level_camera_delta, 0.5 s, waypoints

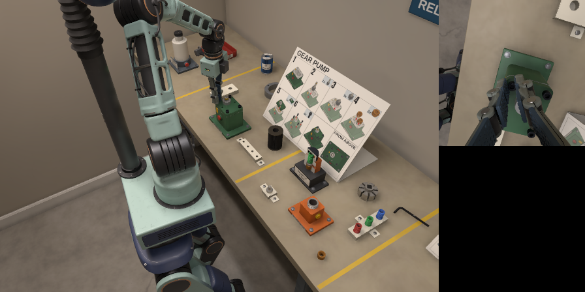R -62 824 1087, 0 100 0, 50 0 87, 12. Base. Camera 1805, -5 71 71, 100 6 0

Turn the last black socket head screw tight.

R500501500500490500515 B500500500
